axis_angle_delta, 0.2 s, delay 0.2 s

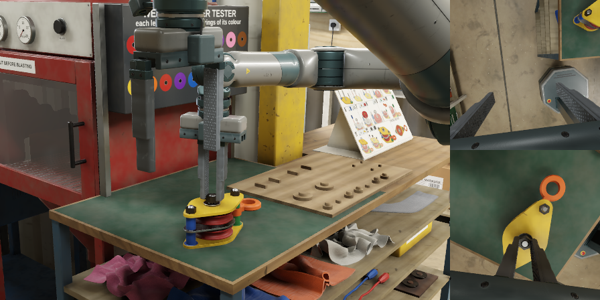R 592 101 97, 0 0 -100, -95 -30 0, 23. L 409 419 282, 0 0 -100, 0 -100 0, 128. Base. Camera -68 985 474, 56 -79 -25, -81 -58 2

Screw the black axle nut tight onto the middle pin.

right position: -0.1 -0.1 0.0; rotation: 0.00 0.01 -1.00 59.5; gripper: 1.4
left position: 0.0 0.0 0.0; rotation: 0.80 -0.60 -0.02 0.1
base: 0.0 0.0 0.0
